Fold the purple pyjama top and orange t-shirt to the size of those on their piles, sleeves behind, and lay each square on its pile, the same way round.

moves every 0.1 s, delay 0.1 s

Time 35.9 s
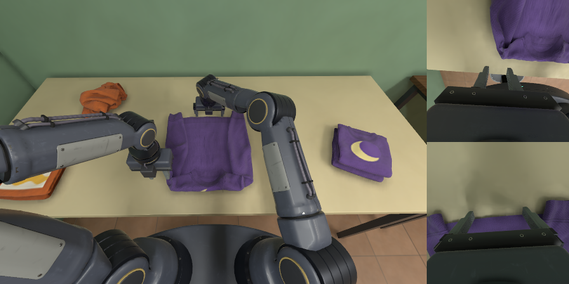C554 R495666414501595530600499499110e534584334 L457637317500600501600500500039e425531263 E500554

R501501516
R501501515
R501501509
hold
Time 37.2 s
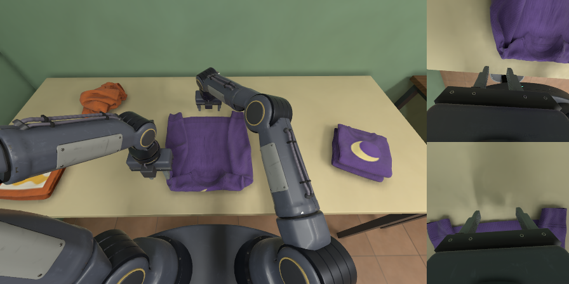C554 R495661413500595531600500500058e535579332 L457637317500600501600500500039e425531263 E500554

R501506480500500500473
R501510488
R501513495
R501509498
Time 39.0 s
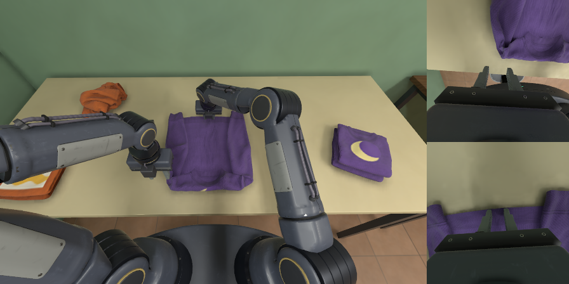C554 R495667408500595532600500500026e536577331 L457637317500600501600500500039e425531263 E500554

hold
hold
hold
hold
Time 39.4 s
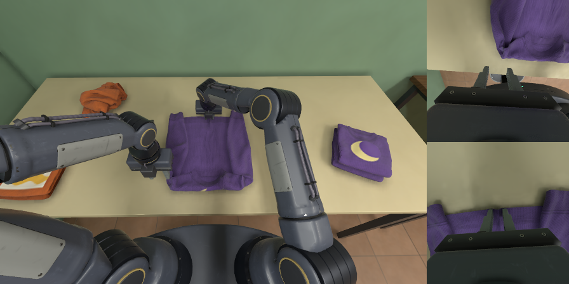C554 R495667408500595531600500500020e536577332 L457637317500600501600500500039e425531263 E500554

hold
R500503499500500500494
hold
R501503499500499500495
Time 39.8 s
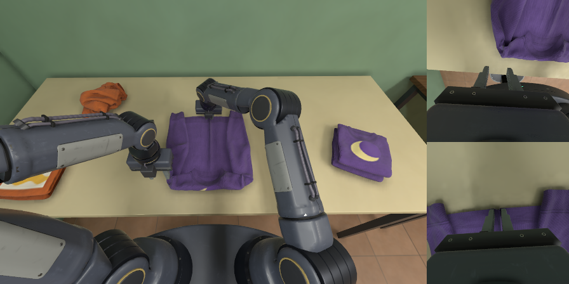C554 R495667408500595531600500500015e536577332 L457637317500600501600500500039e425531263 E500554

hold
R501503498500500500497
hold
hold
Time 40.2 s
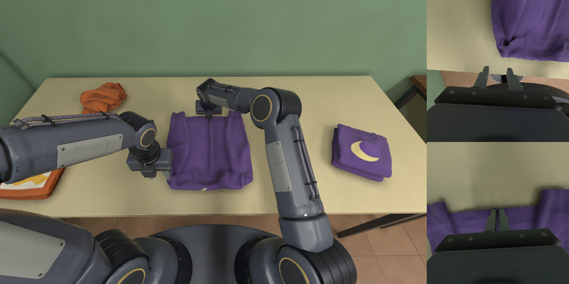C554 R495667408500595531600500500006e536577331 L457637317500600501600500500039e425531263 E500554

hold
R501503498500500500495
hold
hold
hold
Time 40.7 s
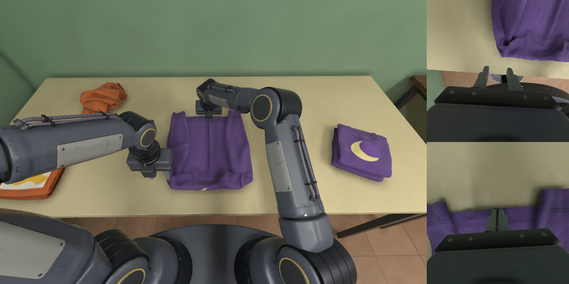C554 R495667408500595532600500500003e536577331 L457637317500600501600500500039e425531263 E500554

R501504499
hold
hold
R501503499
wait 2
R501501502
R501499507499500499500
R500498515
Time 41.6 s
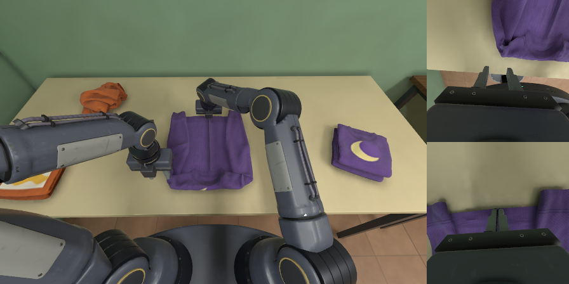C554 R495666409500595531600500500003e535579332 L457637317500600501600500500039e425531263 E500554

R500498521
R500499522
R500499521
R500502516
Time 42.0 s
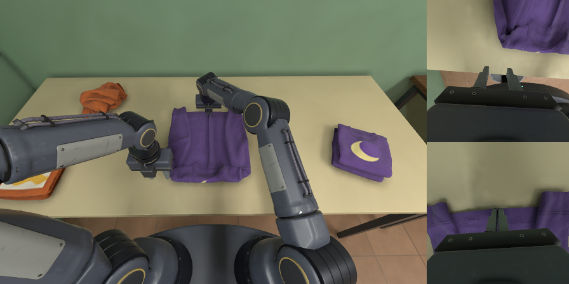C554 R495666418500595530600500500003e532589335 L457637317500600501600500500039e425531263 E500554

R501504510
R501503505
hold
hold
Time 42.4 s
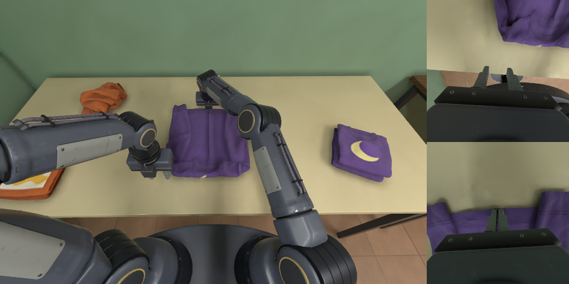C554 R495667422500595531600500500003e530593336 L457637317500600501600500500039e425531263 E500554

R501503499
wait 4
R501502498
hold
R501502499500500500510
R501501498500500500506
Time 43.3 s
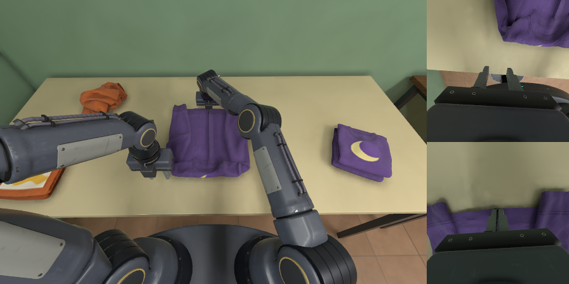C554 R495667422500595531600500500003e530593336 L457637317500600501600500500039e425531263 E500554

hold
hold
hold
hold
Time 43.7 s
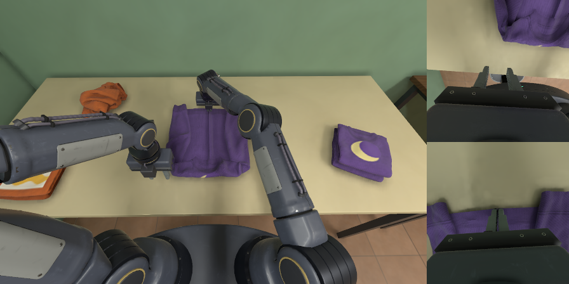C554 R495667421500595531600500500008e530593335 L457637317500600501600500500039e425531263 E500554

R501501499499500500510
hold
R501502499500500500500
R500502498
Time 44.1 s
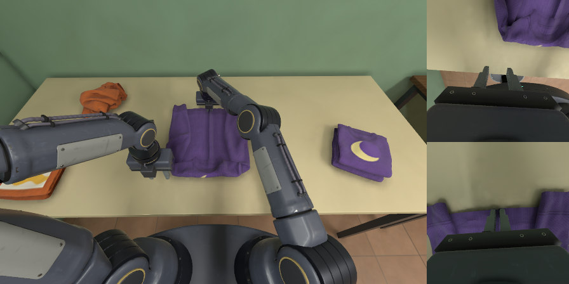C554 R495667422500595530600500500018e530594336 L457637317500600501600500500039e425531263 E500554

hold
hold
R501501498500500500509
hold
hold
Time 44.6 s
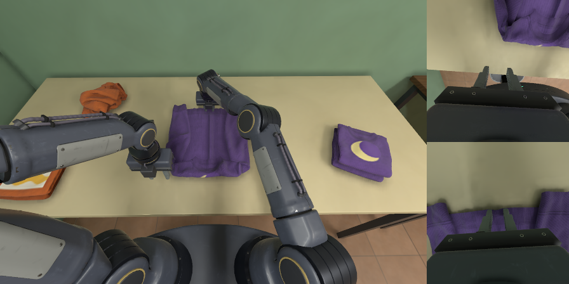C554 R495667422500595531600500500026e530593335 L457637317500600501600500500039e425531263 E500554

R500502498
R500502498500500500509
hold
R501501498
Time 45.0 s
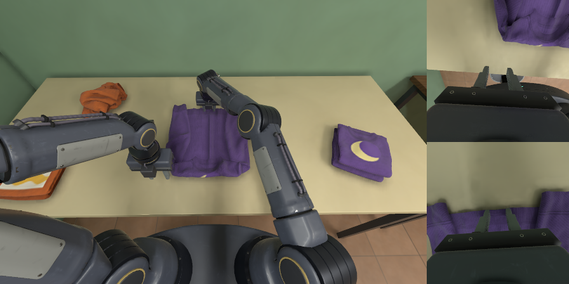C554 R495667422500595531600500500035e530593335 L457637317500600501600500500039e425531263 E500554

hold
R501502499500500500510
hold
R500501498
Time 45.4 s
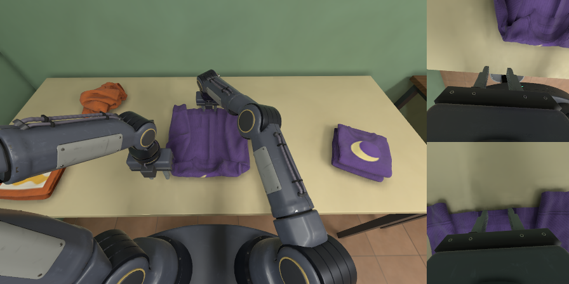C554 R495667421500595531600500500044e530593335 L457637317500600501600500500039e425531263 E500554

hold
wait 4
R502490496499500500494 L503502509500500500497
R503479493498500500490 L506505519499500500494
R506472488497500501500 L509507527
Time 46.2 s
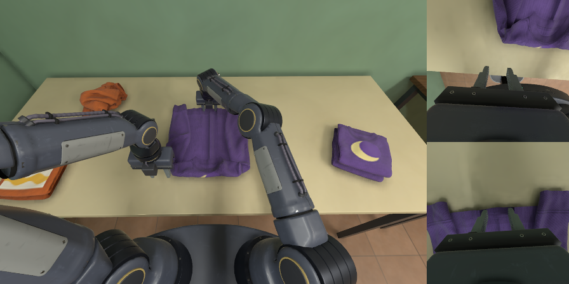C554 R496662420501596529600500500043e531590335 L458638321500600500600500500039e428530268 E500554

R509473481495500501491 L511508531
R514476472495500500500 L513509532
R518483464494500500500 L513509530
R523488456494500500500 L512508526
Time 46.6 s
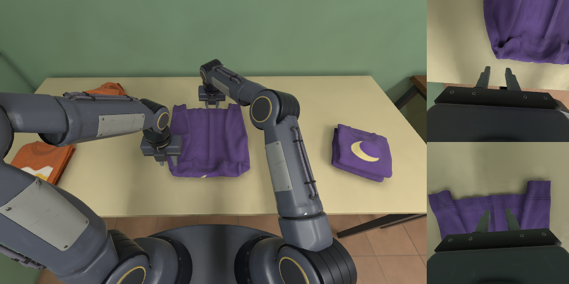C554 R501653410500597523600500500034e539575331 L463642334500600499600500500033e436532281 E500554

R524490452494500500500 L512508525
R523491449493500500500 L512509524
R522494448493500500500 L512510523
R517497450494500500500 L512512521
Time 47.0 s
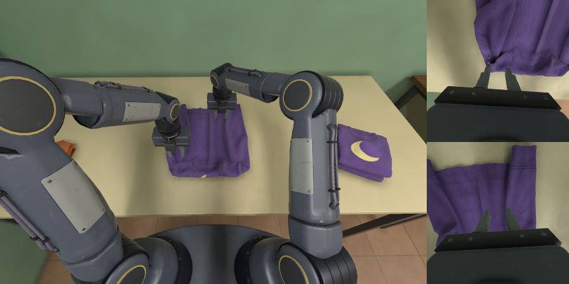C554 R510650389500599514600500500034e551559322 L468646345500600499600500500033e442535292 E500554

R513501450493500500500e519480483 L512514522
R509508450493500500500e515486487 L512516522
R507515451493500500500e511490490 L512519521
R505522456494500500500e506496495 L510523518
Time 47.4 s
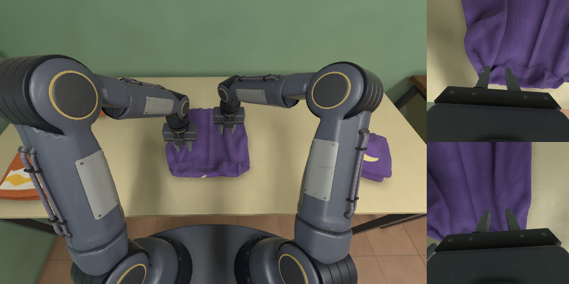C554 R514654368499600505600501500034e557552315 L473653354500600499600500500033e448541303 E500554

R503526465494500500500 L506526514
R502527477 L503526508
R500523489 L501523503
R500513496 L500513500
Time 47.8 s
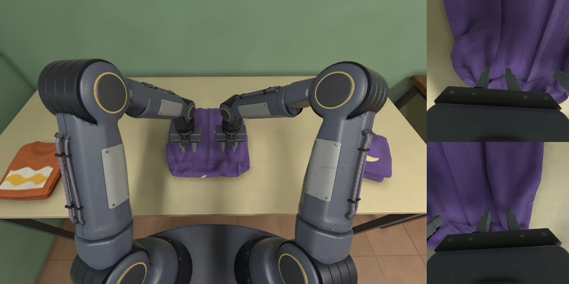C554 R515664358499600500600501500034e557554316 L475664358500600499600500500033e452547311 E500554

hold
hold
hold
R499501498 L500502497
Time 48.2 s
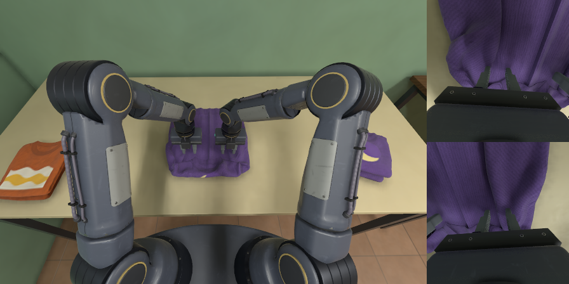C554 R515665358499600500600501500034e556554317 L475665358500600500600500500033e452548311 E500554

R499503496500500499500 L500505495
R499503491 L500504490
R499501487 L500501486
R500500484 L500500483
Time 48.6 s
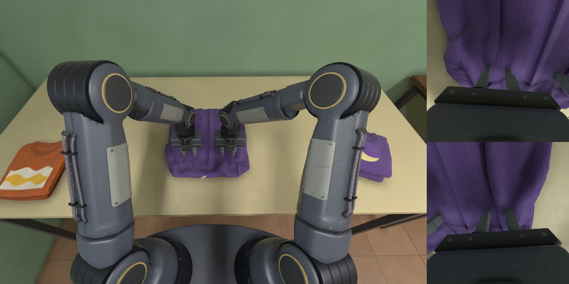C554 R515666355500600500600500500034e555553316 L475666355500600500600500500033e452547310 E500554

R500500482 L500500482
R500500482 L500500483
R500500482 L500500483
R500500483 L500500483500500500500
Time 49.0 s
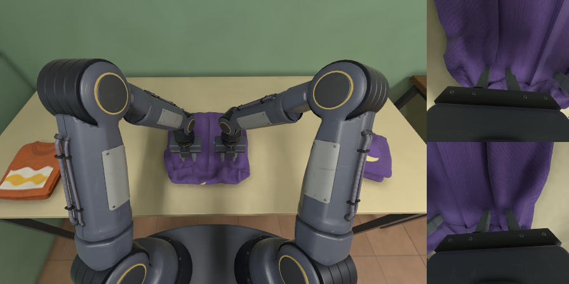C554 R515666348500600500600500500034e555550313 L475667348500600500600500500033e452545307 E500554

R500500483 L500500483
R500500483 L500500483
R500500483 L500499483500500500500
R500500483 L500499483
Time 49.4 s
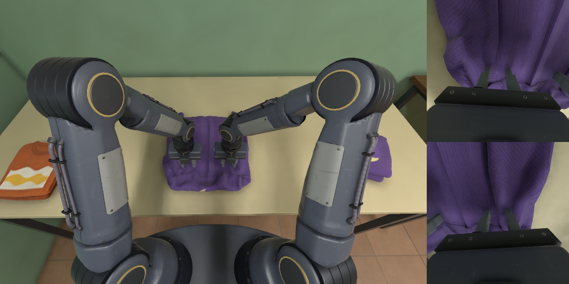C554 R515666342500600500600500500034e555548311 L475666341500600500600500500033e453542304 E500554

R500499483 L500500483
R500499483 L500500483
R500500484 L500499484
R500500487 L500499487
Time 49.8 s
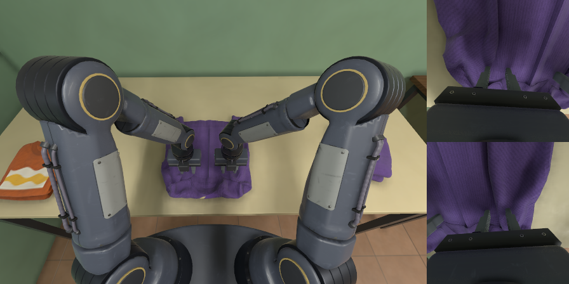C554 R515666335500600500600500500034e554545308 L475666335500600500600500500033e453540301 E500554

R500499490 L500500490
L500500494
R500500498
hold
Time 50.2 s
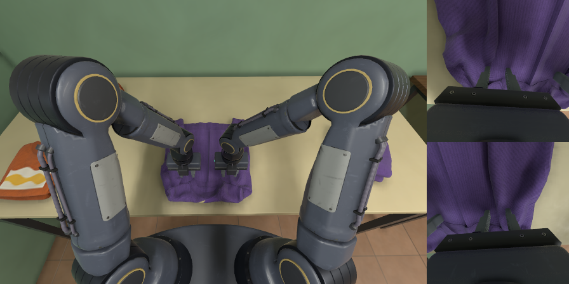C554 R515666333500600500600500500034e554545307 L475666332500600500600500500033e453539300 E500554

R500500499
hold
R500498499 L500498499
R502490499 L501490500
R503481501501500500497 L501482500500500500504
R503474505 L502478501
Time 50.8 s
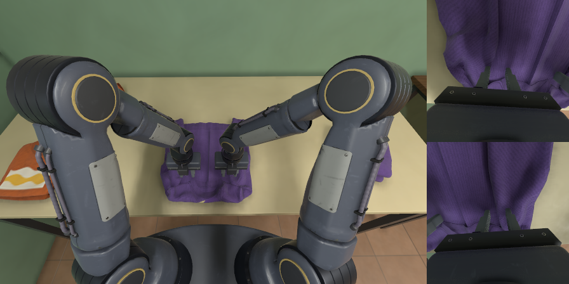C554 R515664332500600500600500500034e556543304 L475664332500600500600500500033e451538297 E500554

R502473510502500500496 L503480502500500500514
R501477519504500500500 L504487503
R499482528505500500500e506500500 L505492502500500500510
R498487537505500500497 L505496502
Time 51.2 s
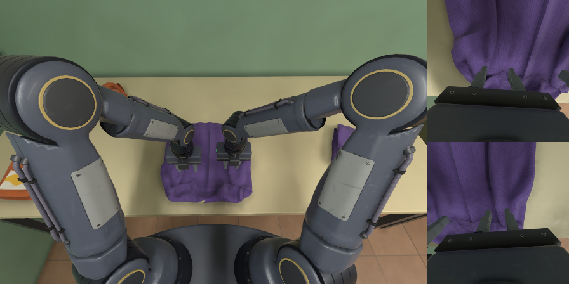C554 R516654339500600504600500500030e560541301 L476657334500600500600500500054e450536294 E500554

R498489543506500500494 L506497502500500500510
R497491545506500500500 L506498501
R497491547506500500500 L507497500500500500509
R497494546506500500500 L508498500
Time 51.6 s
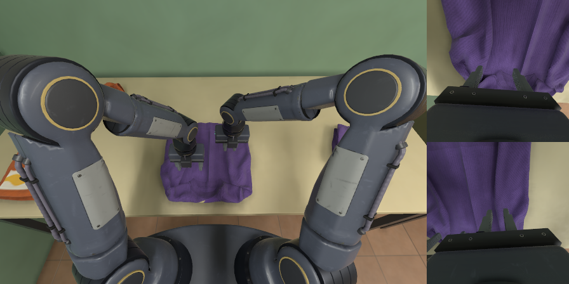C554 R515649357500599512600500500024e558544306 L479656335500600500600500500074e451536294 E500554

R495497542506500500500 L509499500501500500510
R490500539506500500500 L512500500
R484502535506500500497 L514501499500500500509
R476505534506500500500 L516502499
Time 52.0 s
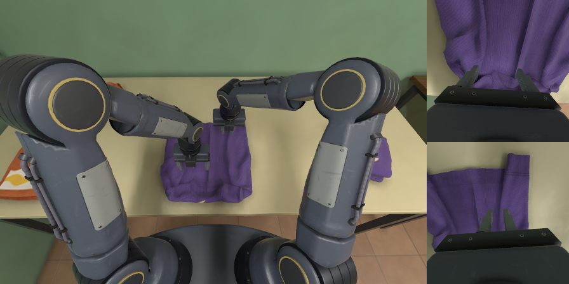C554 R512649375500598519600500500024e553550313 L483656335500600500600500500093e454537295 E500554

R471508534506500500500 L518503499500500500509
R469512531506500500500 L518505499
R471515528506500501500 L516506499500500500505
R477518522505500501500 L511509499
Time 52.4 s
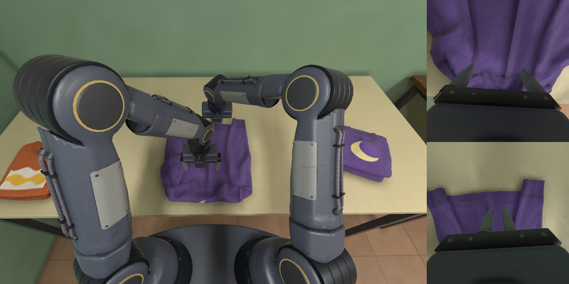C554 R500653389500596527600499500021e542559321 L490658335499600500600501500110e460538297 E500554

R484521518504500500500 L507511498
R490523512 L503514497
R495520506 L501513497
R499512502 L500509498
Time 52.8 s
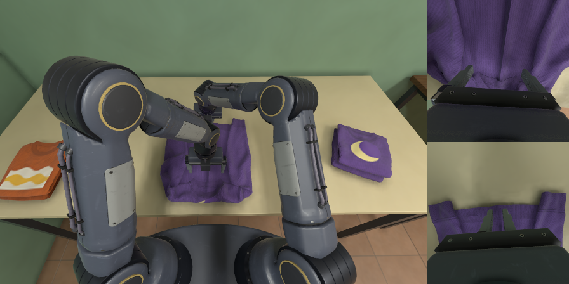C554 R494663397500595531600500500021e536567326 L493664334500600500600500500110e464541300 E500554

hold
hold
R500499499 L500499499
hold
R500501499 L500501499
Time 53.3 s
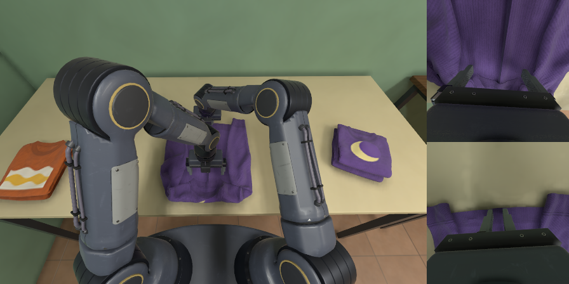C554 R494664397500595531600500500021e536568326 L493664334500600500600500500110e464541300 E500554

R500502499 L500502498
R501503499 L500503498
R501502499 L500503498
R501502498 L500504498
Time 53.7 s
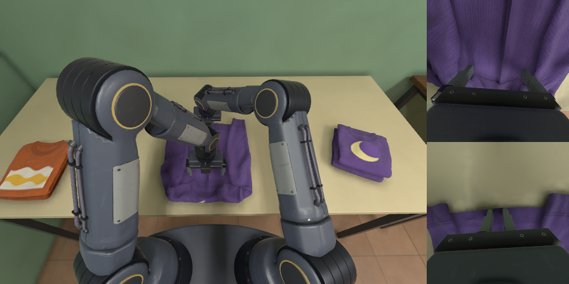C554 R494666397500595531600500500021e535568326 L493666333500600500600500500110e465542301 E500554

R500502498 L500503498
L500502499
R500500499
hold
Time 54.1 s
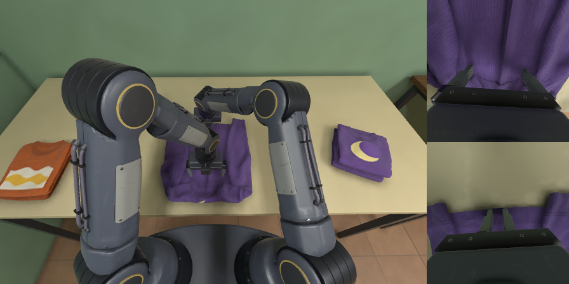C554 R494666397500595531600500500021e535568326 L493667333500600500600500500110e465542301 E500554

hold
R500500499 L500499499
R500501500
R500502500
R500503500
R500503500
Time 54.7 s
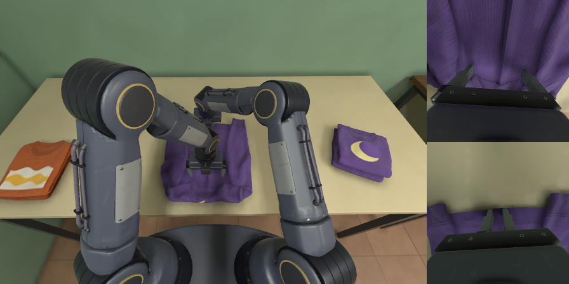C554 R494667397500595531600500500021e535569327 L493667333500600500600500500110e465542301 E500554

hold
R501503500500500501494
hold
R501503499500500500500
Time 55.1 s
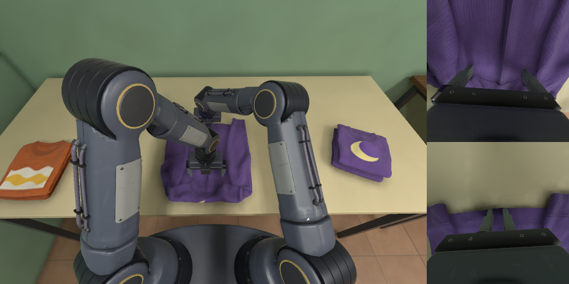C554 R494667397499595531600501500021e536569327 L493667334500600500600500500110e465542302 E500554

hold
hold
hold
R500502499500500500494
